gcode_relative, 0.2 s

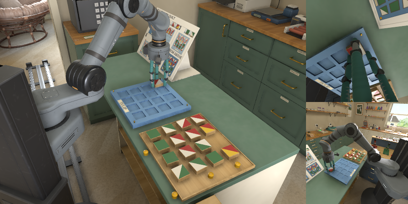R 578 -214 38, 0 1 -100, 88 -48 0, 54. Base. Camera -411 -568 671, 76 29 -58, 36 -93 0

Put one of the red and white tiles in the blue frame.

G91 G1 X0.2 Y-0.1 Z-1.4 A0.0 B0.0 C0.0 S44.2
